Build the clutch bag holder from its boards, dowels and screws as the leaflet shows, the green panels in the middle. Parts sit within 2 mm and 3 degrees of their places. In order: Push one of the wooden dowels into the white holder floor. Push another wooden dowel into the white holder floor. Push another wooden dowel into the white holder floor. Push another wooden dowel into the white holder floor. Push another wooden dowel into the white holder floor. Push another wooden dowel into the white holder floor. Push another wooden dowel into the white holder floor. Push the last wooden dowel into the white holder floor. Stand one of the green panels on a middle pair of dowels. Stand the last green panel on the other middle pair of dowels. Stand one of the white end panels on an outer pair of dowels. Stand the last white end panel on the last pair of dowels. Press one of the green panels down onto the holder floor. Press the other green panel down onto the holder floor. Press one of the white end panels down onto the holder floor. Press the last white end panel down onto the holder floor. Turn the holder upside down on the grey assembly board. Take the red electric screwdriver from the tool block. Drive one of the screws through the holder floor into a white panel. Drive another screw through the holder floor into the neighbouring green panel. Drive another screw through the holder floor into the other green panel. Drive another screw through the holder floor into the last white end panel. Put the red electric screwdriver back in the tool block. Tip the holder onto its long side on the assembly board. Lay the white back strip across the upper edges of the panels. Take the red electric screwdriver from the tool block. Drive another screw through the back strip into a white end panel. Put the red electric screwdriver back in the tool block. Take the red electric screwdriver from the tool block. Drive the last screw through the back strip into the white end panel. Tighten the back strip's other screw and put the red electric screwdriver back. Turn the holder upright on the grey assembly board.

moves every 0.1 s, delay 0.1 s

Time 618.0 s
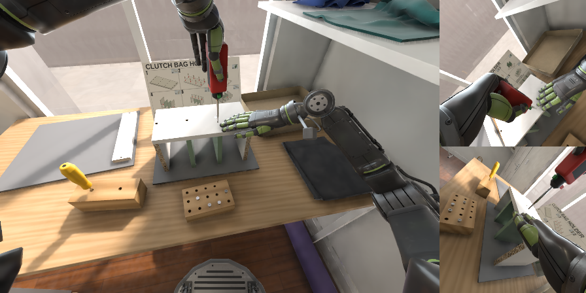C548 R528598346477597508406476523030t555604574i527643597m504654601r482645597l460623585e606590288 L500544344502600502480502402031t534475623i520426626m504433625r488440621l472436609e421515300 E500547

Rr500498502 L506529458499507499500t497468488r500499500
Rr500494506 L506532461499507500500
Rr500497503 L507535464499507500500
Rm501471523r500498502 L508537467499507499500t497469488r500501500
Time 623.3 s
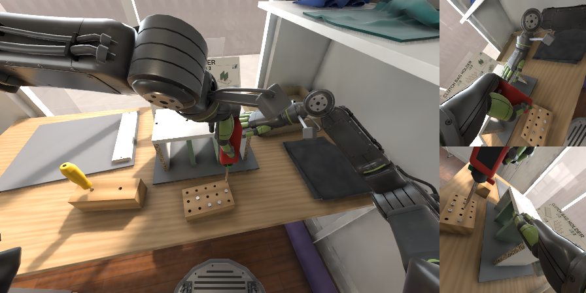C547 R528598346477597508406476523030t555604574i527643597m505655600r483645597l460623585e606590288 L506568313502600499459499409028t538474622i517427626m503435624r488440620l472436609e418521302 E500547

Rr500496504 L500519504
L499511503
hold
Rr500496505 L500499501
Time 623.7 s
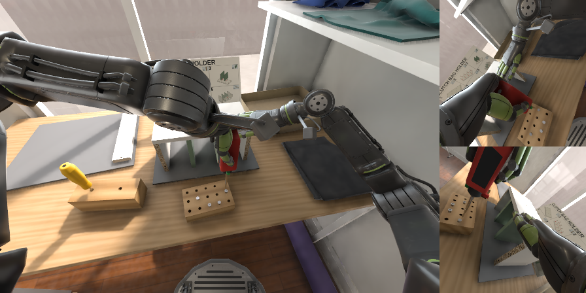C548 R528598346477597508406476523030t555604574i527643597m505655600r483645597l460623585e606590288 L506575314502600499459499409028t538474622i517427626m503435624r488440620l472436609e418524303 E500547

hold
Rr500496504 L500499501
L500502500
L501504498
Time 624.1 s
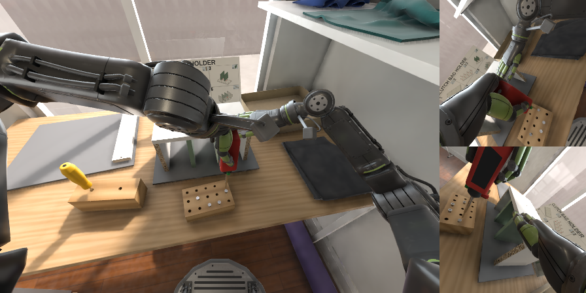C548 R528598346477597508406476523030t555604574i527643597m505655601r483645597l460623585e606590288 L506575314502600499459500409028t538474622i517427626m503435624r488440620l472436609e419524304 E500547

Rr500496505 L501505498
L500505499
Ri499489511
hold
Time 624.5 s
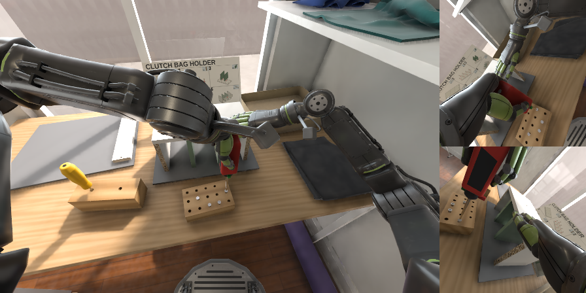C548 R528598346477597508406476523030t555604574i527643597m505655601r483645598l460623585e606590288 L506578313502600499459499409028t538474622i517427626m503435624r488440620l472436609e419525304 E500547

Rm501470523r499496504
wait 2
Ri499490510 L499501503
L499504503
L499505503
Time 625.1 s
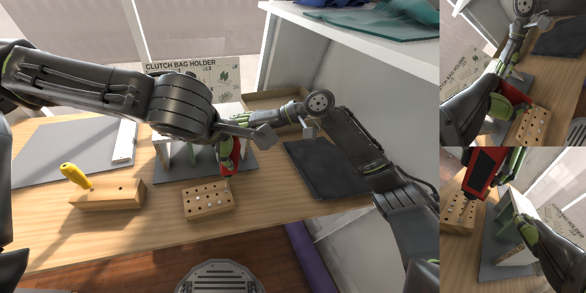C547 R528598346477597508406476523030t555604574i526643597m504654601r482644598l460623585e606590288 L506578313502600499459500409028t538474622i517427626m503435624r488440620l472436609e419525305 E500547

Rr500497504 L499505502
Ri500490510 L499506502
L499506502
Rr501498502 L499506502
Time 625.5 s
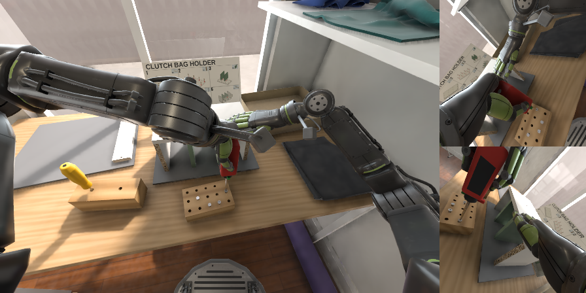C547 R528598346477597508406476523030t555604574i526643597m504654601r482645598l460623585e606590288 L506580314502600499459500409028t538474622i517427626m503435624r488440620l472436609e419526305 E500547

Rm502471523r501498503
Rr501498502
L499505501
L499502501
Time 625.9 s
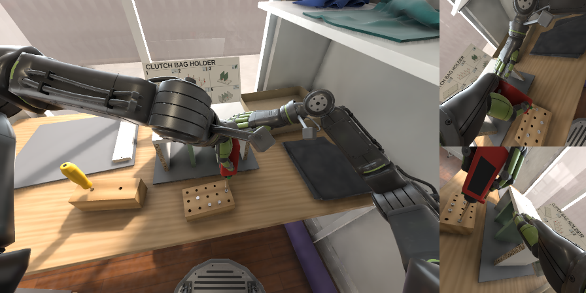C547 R528598346477597508406476523030t555604574i526643597m504654601r482645597l460623585e606590288 L506580314503600499459500409028t538474622i517427626m503435624r488440620l472436609e419527305 E500547

Rr500497503 L499497501
Ri500490510 L500490501e501491497
L500483501e500488495
Rr500497503 L500477501e499487494
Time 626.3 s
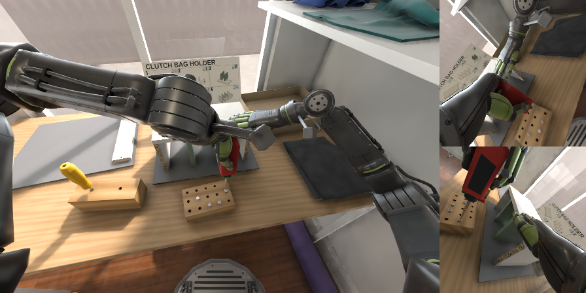C548 R528598346477597508406476523030t555604574i527643597m504654601r482645597l460623585e606590287 L506577314502600498459499409028t538474622i517427626m503435624r488440620l472436609e419524304 E500547

L500474501
L500474501
L499479501
L499488502
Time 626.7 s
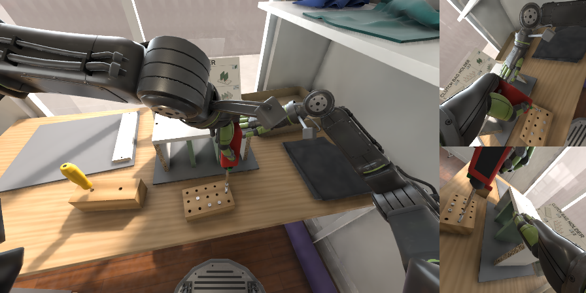C548 R528598346477597508406476523030t555604574i527644597m504654601r482645597l460623585e606590288 L506568313502600499459500409028t538474622i517427626m503435624r488440620l472436609e419520302 E500547

hold
hold
L500499501
Ri500490509
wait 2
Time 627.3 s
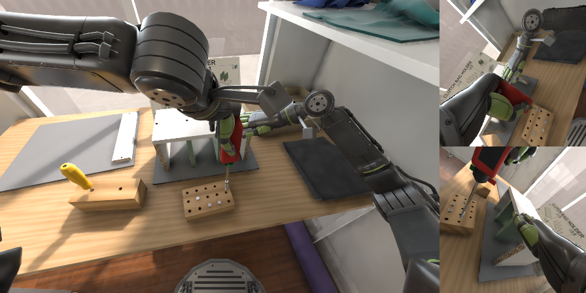C548 R528598346477597508406476523030t555604574i527643597m504654601r482645597l460623585e606590288 L506565313502600499459500409028t538474622i517427626m503435624r488440620l472436609e419519301 E500547

Ri500490510
Ri500489510r500497504 L500499501
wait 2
Ri499488511 L497488505500499500500
Rr500497503 L493476510500498500500
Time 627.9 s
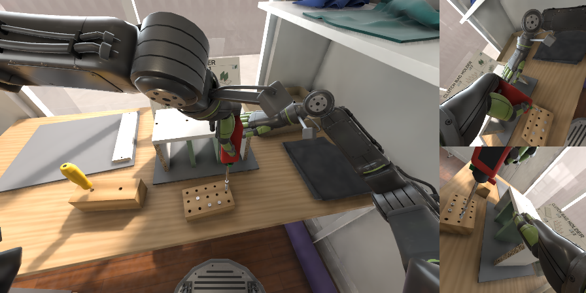C548 R528598346477597508406476523030t555604574i527643597m504654601r482645598l460623585e606590288 L506565313502600499459500409028t538474622i517427626m503435624r488440620l472436609e419519301 E500547

L488467519500497500500
L484463525500497500500
L481462529501497500500
Ri499488512 L480463531
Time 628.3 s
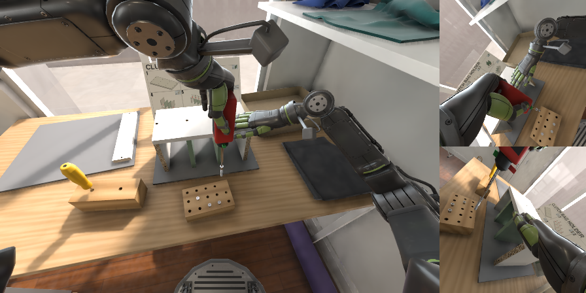C547 R528598346477597508406476523030t555604574i527643597m504654601r482645597l460623585e606590288 L502553320502600499462500407028t538474622i517427626m503435624r488440620l472436609e416516298 E500547

L479466534500497500500e493495493
Rm501470523 L478469535500497500500e496495494
Ri500490511 L476473537501497500500e497498496
L475476538501497500500e499500499
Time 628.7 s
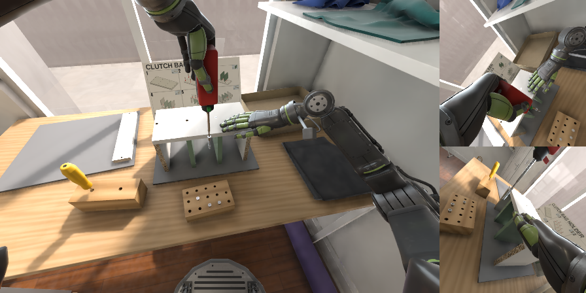C548 R528598346477597508406476523030t555604574i527643597m504654601r482645597l460623585e606590288 L492536336502600500466500406028t538474622i517427626m503435624r488440620l472436609e413514295 E500547

Ri500490510 L474480540501496500500e501500501
L474486541500496500500e502501502
Ri500491509m501471523 L473494542500496500500
L475500540501496500500
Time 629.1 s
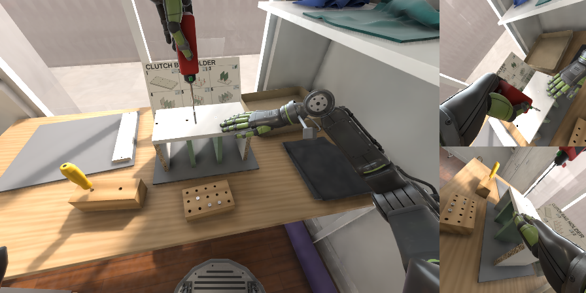C548 R529598346477597508406476523030t555604574i527643597m504654601r482645598l460623585e606590288 L482529351502600500470501405028t538474622i517427626m503435624r488440620l472436609e413515296 E500547

L481508530501497500500
L488512518501498500500
L494508509501498500500
Ri500491509
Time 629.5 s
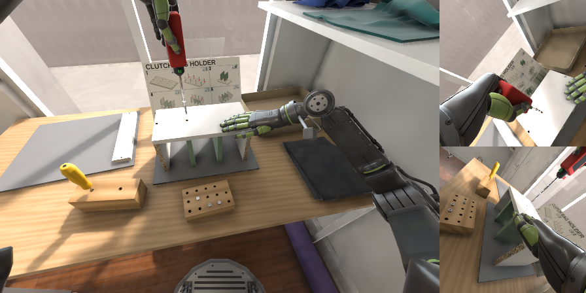C548 R529598346477597508406475522030t555604574i527644597m504654601r482645597l460623585e606590287 L473532364502600501475501403028t538474622i517427626m503435624r488440620l472436609e413519298 E500547

hold
Ri500491508
L500500500
Ri499490509 L501504498
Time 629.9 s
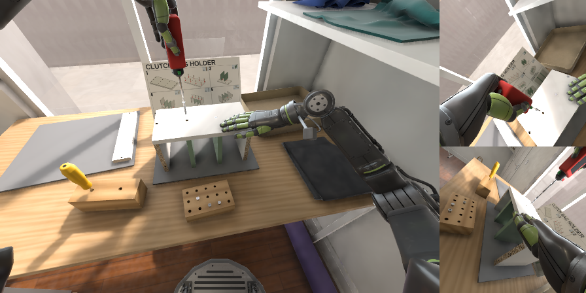C548 R529598346477597508406476523030t555604574i527643597m504654600r482645597l460623585e606590287 L473532364503600501475502403028t538474622i517427626m503435624r488440620l472436609e413519298 E500547

L502509495
Ri499489510 L502510496
Ri499490510 L501509499
L500508500
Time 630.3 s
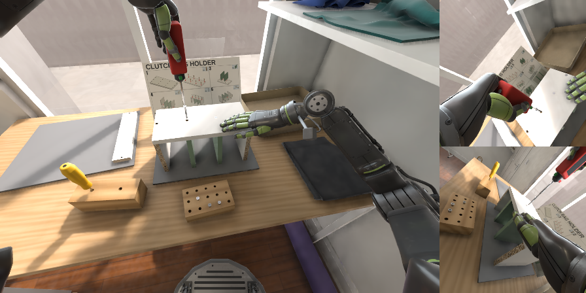C548 R529598346477597508406476523030t555604574i527643597m504654601r482645597l460623585e606590287 L474536363503600502476502403028t538474622i517427626m503435624r488440620l472436609e411521298 E500547

L500507500
Ri499489510 L500506501
Rr501497503
Ri500489511
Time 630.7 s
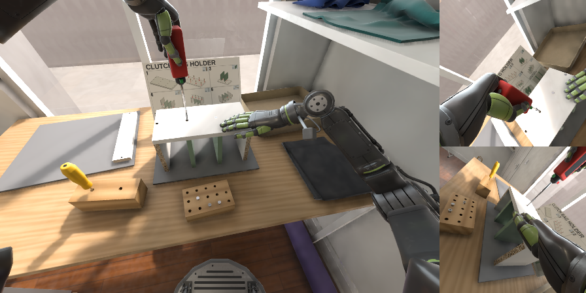C547 R529598346477597508406476523030t555604574i526643597m504654601r482645597l460623585e606590288 L474537362503600502476503403028t538474622i517427626m503435624r488440620l472436609e410521298 E500547

Ri500490510
hold
Ri500490511
Rm502470523 L500503503
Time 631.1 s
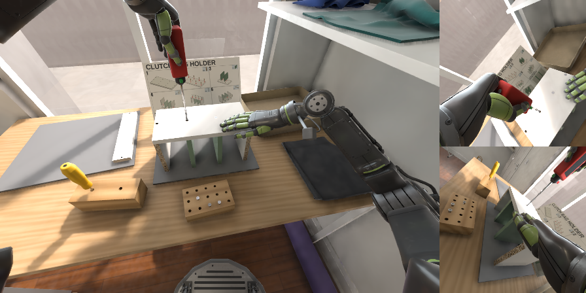C547 R528598346477597508406476523030t555604574i526643597m504654601r482645597l460623585e606590288 L474537362503600502476503403028t538474622i517427626m503435624r488440620l472436609e410521298 E500547

L500496503
Ri500488511 L500488502
Ri499488511 L499487502
Rm501471523r500497504 L497488504e504493498
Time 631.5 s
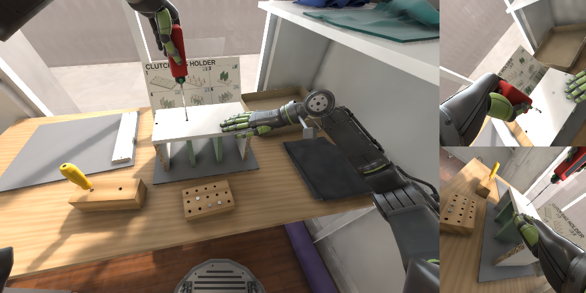C548 R529598346477597508406475522030t555604574i527643597m505654601r483645597l460623585e606590287 L474536363503600501475502403028t538474622i517427626m503435624r488440620l472436609e412520298 E500547

Ri500490510 L496489507e504493498
L497493506
Ri499490509r500497503
Rr500498503
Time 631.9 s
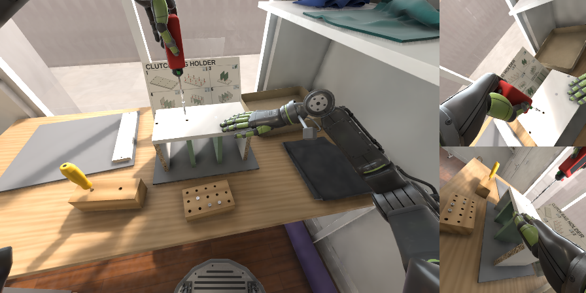C548 R529598346477597508406476523030t555604574i527643597m505654601r483645598l460623585e606590287 L473532365503600501475502403028t538474622i517427626m503435624r488440620l472436609e413518298 E500547

hold
Rr500498502 L500499500
Ri499490510r500494506 L502502498
Rr500497502 L503507495
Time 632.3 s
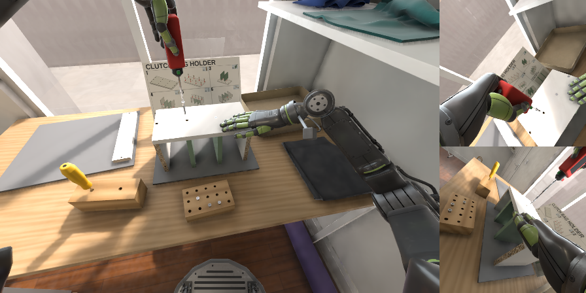C548 R529598346477597508406476523030t555604574i527643597m505654601r483645598l460623585e606590287 L473532365503600501475502403028t538474622i517427626m503435624r488440620l472436609e413518298 E500547

Ri499490510 L503510495
Rm500471523r500498501 L501509498
Rr499498501 L500508500
Rr499498500 L500508501
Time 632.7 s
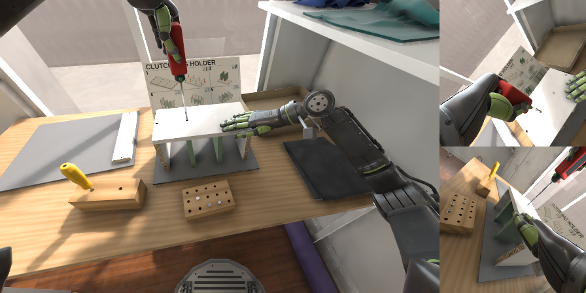C548 R529598346477597508406476523030t555604574i527643597m505654601r483644599l460623585e606590287 L474536363503600502476502403028t538474622i517427626m503435624r488440620l472436609e411520297 E500547

Ri499491509 L500505501
Rm501471523r500495503 L500502501
Rm501471523r500498501
Rr500500499
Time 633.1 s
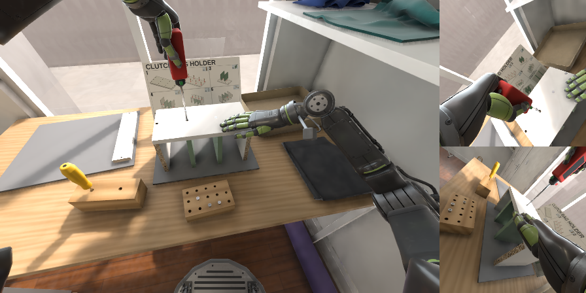C548 R529598346477597508406476522030t555604574i526643597m504654601r482644597l460623585e606590287 L474539362503600501476502403028t538474622i517427626m503435624r488440620l472436609e410521298 E500547

Rr500501499 Lt495467487i502522494m500507497r500501500
Ri500490510r501498503 L500501501t495459481i503527492m500510496r500502500
Rr501499503 L500504501t495458480i503528491
Rr500501500 L500506501t495458480r500498501
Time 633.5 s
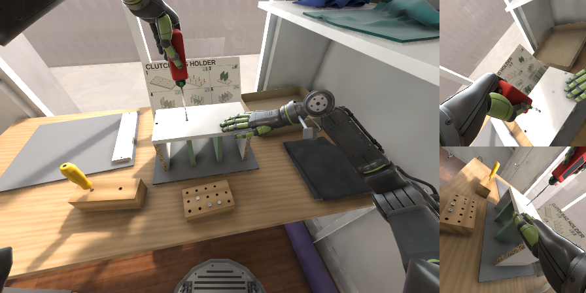C548 R529598346477597508406476522030t555604574i527644597m504655600r482645597l460623585e606590287 L474540362503600501475502403027t538473622i517427626m502436624r488442620l472436609e410522298 E500547

Rr500500501 L500506501i502529491r500496501
Rr500498502 L500505501
Rm501470524 L499504501i503528491m501509497r500500499
Li504527492r500503499
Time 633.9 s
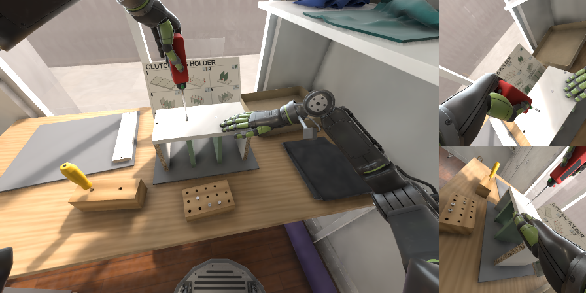C547 R529598346477597508406476523030t555604574i527644597m504655600r482645597l460623585e606590288 L474541362503600502476502403026t539473622i515428625m502436624r488438621l472436609e409523298 E500547

Rr501498503 L499505502r500505498
hold
L500506502i503528491r500499500
hold
